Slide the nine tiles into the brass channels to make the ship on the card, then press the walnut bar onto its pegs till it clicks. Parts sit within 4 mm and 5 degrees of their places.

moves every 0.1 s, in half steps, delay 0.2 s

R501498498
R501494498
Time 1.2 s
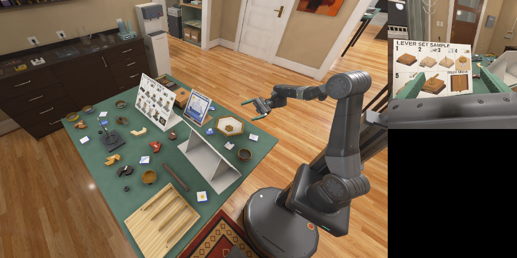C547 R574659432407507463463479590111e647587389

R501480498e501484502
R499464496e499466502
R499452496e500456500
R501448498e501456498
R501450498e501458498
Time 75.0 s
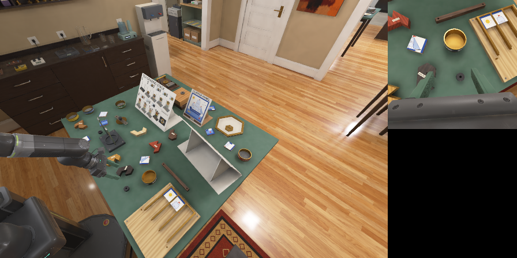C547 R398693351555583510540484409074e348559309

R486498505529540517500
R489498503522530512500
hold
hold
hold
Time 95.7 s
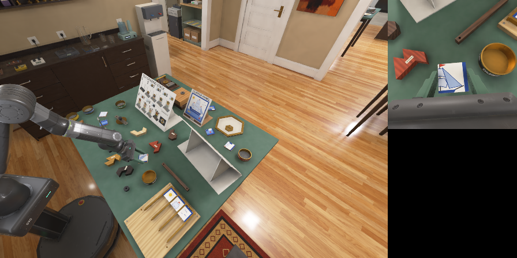C547 R422708379563577510513501401057e350578346

R534480384523510498500
R534482384523508495500
R535482384519502491500
R536484383510490491500
R535488384502480490500
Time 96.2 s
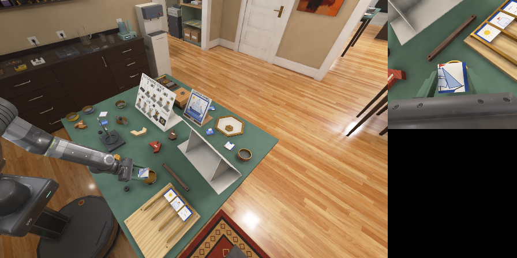C547 R431703348567571522510520403057e354575323

R533492385496474490500
R532494384492470491500
R532496384489466494500
R530498385487466498500
R529502384484466501500
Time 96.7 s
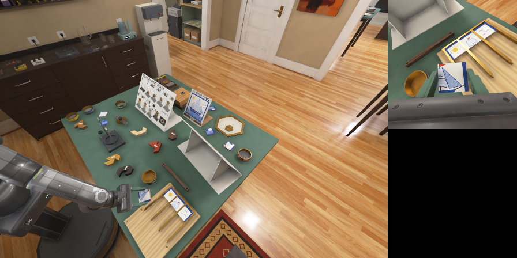C547 R440701317566566536534517407057e357580302

R529504384480466502500
R527506385476466506500
R526506389474468510500
R521504410477476510500
R514504435481484506500
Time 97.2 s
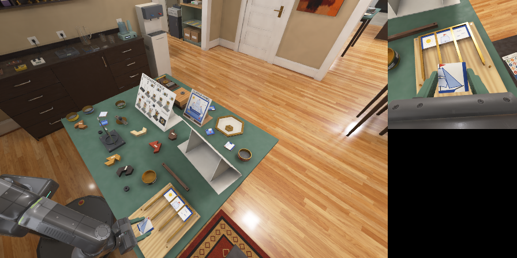C547 R448702285549575544562505422057e362590287

R507500466489492502500
hold
hold
R500498503500500500500
hold
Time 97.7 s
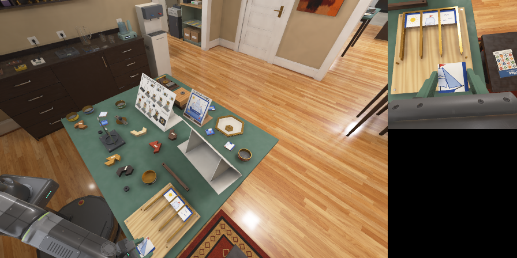C547 R450703273541582540570500428057e364593285

hold
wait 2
R498496504
R498498507
hold
hold
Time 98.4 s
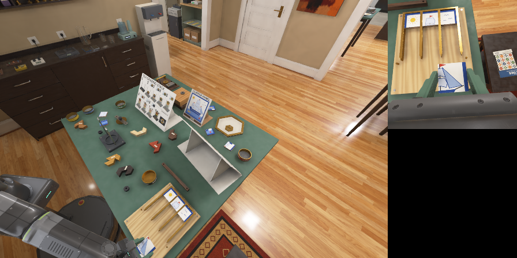C547 R451703273541582540570500428057e364594285

hold
R511526515
R524556526
R527566529
R519554521
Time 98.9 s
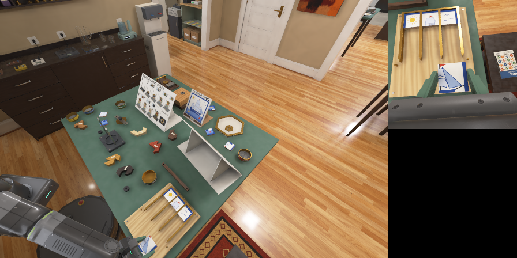C547 R453709276541582540570500429057e367598286

R509542513
R504534507500500500510
R501520504500500500509
hold
hold
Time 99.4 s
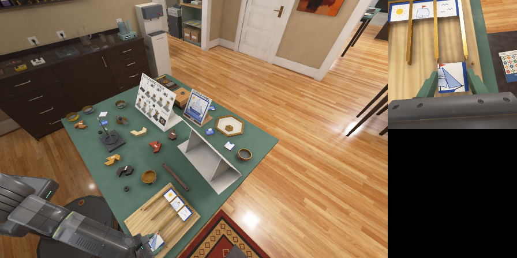C547 R457721279541582540570500429057e372607287

hold
hold
R497496500
R489488491
R477478481
R466478469
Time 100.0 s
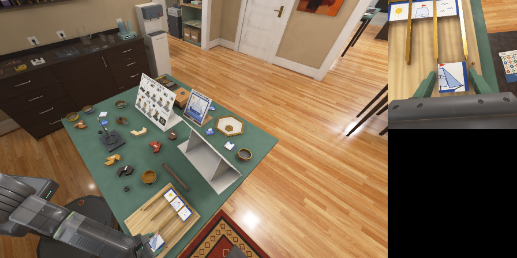C547 R456720279541582540570500429066e372606286

R462484464500500500460
R475504476500500500460
R490518493500500500460
R499516501
R499504501500500500461
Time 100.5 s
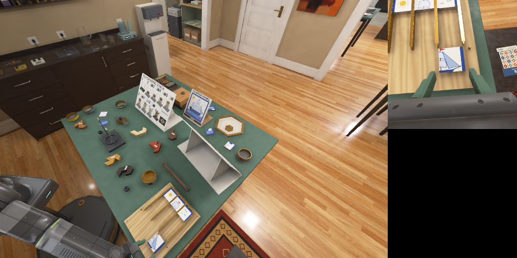C547 R449719272541582540570500428056e369603282

hold
hold
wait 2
R508498512
R520498522
R526498528
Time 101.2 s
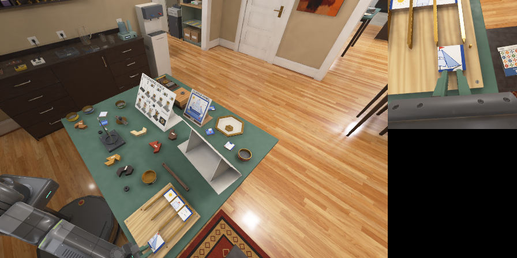C547 R450720272541582540570500428017e369604282

R526500528
R528500531
R532500538
R534500540
R535500538
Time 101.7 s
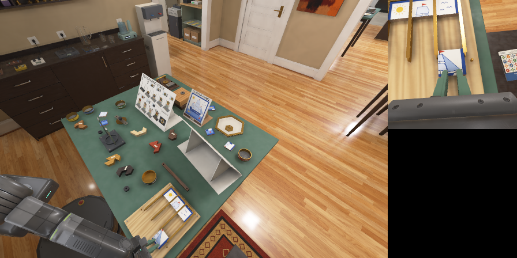C547 R457720280541582540570500428017e373607288

R534500537
R534500537
R534500537
R533500535
R526500531
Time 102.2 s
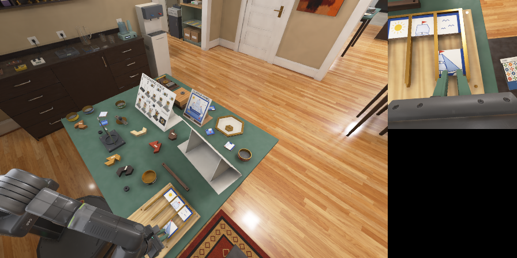C547 R467720289541582540570500428017e377612294

R517500522
R508500512
hold
hold
R489474491
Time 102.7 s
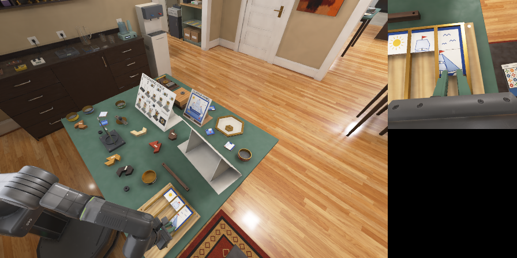C547 R473720295541582540570500428017e378614297

R478446485499498499500
R459426491493492498500
R439430510489482500540
R416452542483466502540
R397480568479450506540
